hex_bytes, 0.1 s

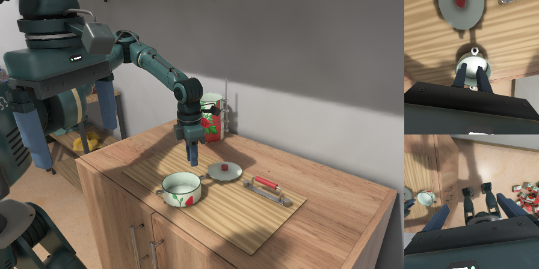R -171 170 361, 0 100 0, -41 0 -91, 110. L -44 438 755, 0 100 1, 32 1 -95, 24. Base. Camera 553, -1 43 90, 100 3 0

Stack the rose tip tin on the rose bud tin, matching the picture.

8008008008008008000007848CB86D806805777C91800800800
